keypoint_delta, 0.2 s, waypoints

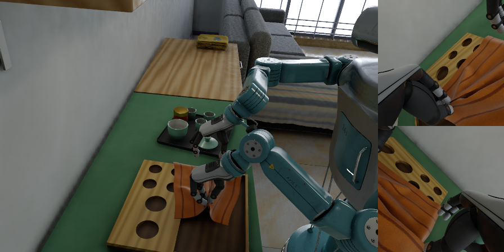R 98 577 781, 0 100 0, -99 0 11, 60, tips 15 9 124, 21 85 126, 4 85 125. L 74 585 592, 0 100 0, 99 0 -11, 0, tips 16 -29 123, 21 -44 123, 5 -43 124. Base. Camera 659, 3 52 85, 100 -6 0

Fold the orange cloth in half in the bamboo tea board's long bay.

R500500477500500500500499500t500500500i500500500m500500500 L496503480501501500501501500t502470488i497517490m501507495
